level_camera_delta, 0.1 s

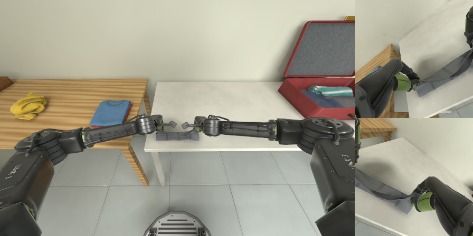R 104 555 437, -8 99 11, 0 -11 99, 0, tips 14 46 121, 18 57 125, 4 54 124, -13 51 121, -28 54 110. L -92 543 437, 7 99 11, -1 12 -99, 0, tips 17 -40 125, 23 -52 126, 8 -49 126, -13 -47 122, -28 -49 109. Base. Head 0 46. Camera 626, 0 72 69, 100 0 0

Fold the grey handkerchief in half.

R499504512493500500501t506526485i502481492m501494497r500500500l500500500 L500507512493500500500t503460478i496524488m498511494r500500500l500500500 B500500500 E500499
